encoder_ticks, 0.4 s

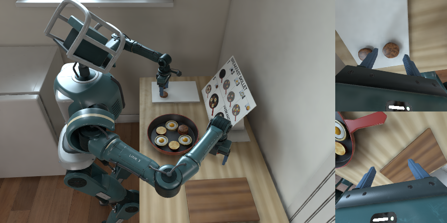R joints 83 44 -80 88 -95 94 -11, 520 -238 143, 1 1 -100, 81 -58 0, 90. L joints 59 70 -70 112 76 -85 10, 398 336 60, 1 1 -100, -51 -86 -1, 70. Torso joints 380. Base. Camera 190 -853 1068, 14 70 -70, 99 -16 3
2992,2547,1134,3044,963,3115,1920,90,2716,2847,1256,3326,2918,1076,2166,70,380,0,0,2048

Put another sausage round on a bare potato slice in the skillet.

2992,2547,1134,3044,963,3115,1920,90,2702,2837,1212,3306,2891,1126,2167,56,380,0,0,2048
